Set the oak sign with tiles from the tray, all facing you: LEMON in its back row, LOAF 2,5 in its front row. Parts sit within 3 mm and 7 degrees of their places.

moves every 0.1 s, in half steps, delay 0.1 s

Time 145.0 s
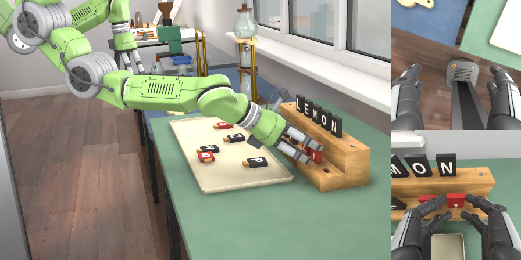C518 R552601509580559512516499401036t518474646i518526647m482517644r482484644e432553533 L437581653507600498545495411126t518574647i518426647m482426647r482574647e362539632

Rt500499500m500505501r500495501
R497496501i500499500r500495501
R493488500
R486478500497500501500m500502500
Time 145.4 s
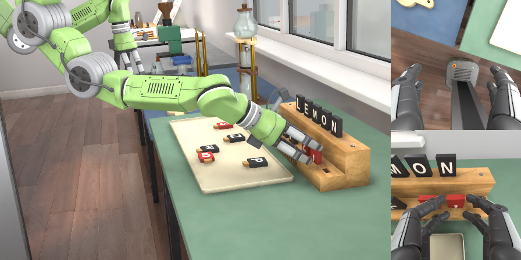C518 R552600509580559512516499401038t518473646i518527647m482522645r482479645e432553533 L437581653507600498545495411126t518574647i518426647m482426647r482574647e362539632

R476476508485496509500t500501500m500503501r500497501
R464478520471488519500t500499500i500501500m500505501r500495501
R454478532457478530500
R444482543446470539500
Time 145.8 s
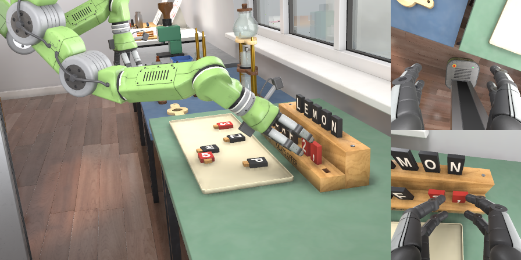C518 R544596513571571506526482405039t518472646i518527647m482526646r482474646e428552536 L437580653507600498545495411126t518574647i518426647m482426647r482574647e362539632

R437484547444464543500m500502500
R436488549449460543500r500499500e497492519
R433492552450456544500
R432494554450454544500
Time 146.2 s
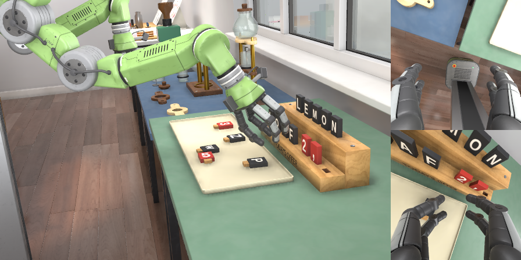C518 R532594522549587492555462426040t518472646i518527647m482528646r482473646e426550540 L437581653507600498545495411126t518574647i518426647m482426647r482574647e362539632

R428496556453452544500
R426500557454450542500
R421502557454450542500
R417504559456452543500
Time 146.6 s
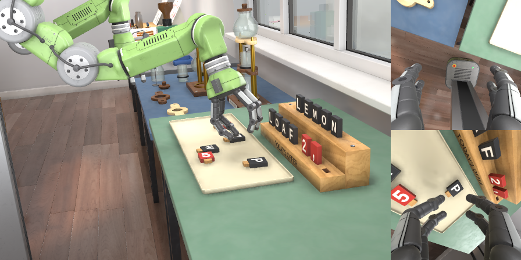C518 R513593534525592470590467472040t518472646i518527647m482528646r482473646e422548545 L437581653507600498545495411126t518574647i518426647m482426647r482574647e362539632

R417510559455452545500
R421514554456454543500
R438516541465464537500
R458518525476476527500
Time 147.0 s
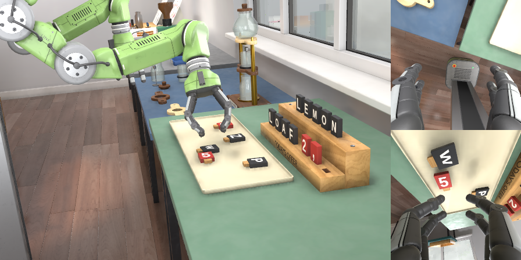C518 R498595544513585449599489507040t518472646i518527647m482528646r482473646e419548548 L437581653507600498545495411126t518574647i518426647m482426647r482574647e362539632

R478512512488488516500
R492504505
hold
hold
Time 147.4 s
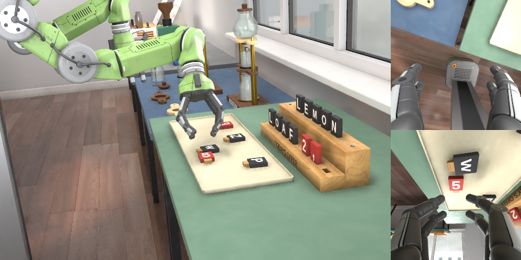C518 R494597547509582443599500515040t518472646i518527647m482528646r482473646e419548549 L437581653507600498545495411126t518574647i518426647m482426647r482574647e362539632

hold
hold
R498500499
hold
R498500499
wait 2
R500526500
R503550499
